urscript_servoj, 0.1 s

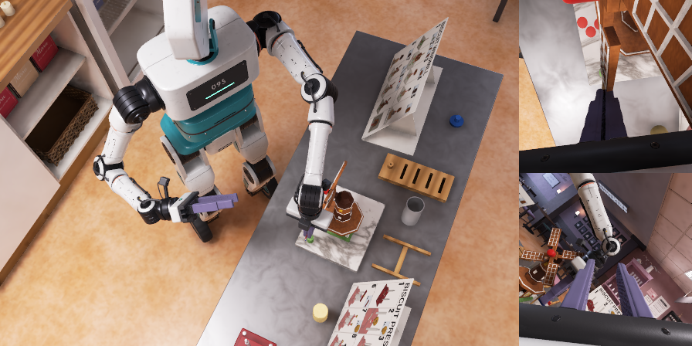R joints -12 30 10 125 -59 44 -117, 436 -151 334, 54 80 24, 49 -54 69, 36. L joints 98 -2 -121 48 -61 72 164, 578 17 136, 0 -2 -100, 87 50 -1, 2. Torso joints 393. Base. Camera 1076 -358 1725, -42 20 -88, 55 83 -7
servoj([-0.2015, 0.5213, 0.1668, 2.1746, -1.0321, 0.7707, -2.0445]) # right
rq_move(184) # right
servoj([1.7175, -0.0405, -2.1129, 0.8427, -1.0647, 1.2647, 2.8544]) # left
rq_move(251) # left
set_torso([0.393])
set_base([0.000, 0.000, 0.0000])

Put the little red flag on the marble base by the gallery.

servoj([1.7083, -0.0423, -2.1162, 0.8397, -1.0679, 1.2569, 2.8541]) # left
rq_move(248) # left
set_base([0.000, 0.000, -0.0001])
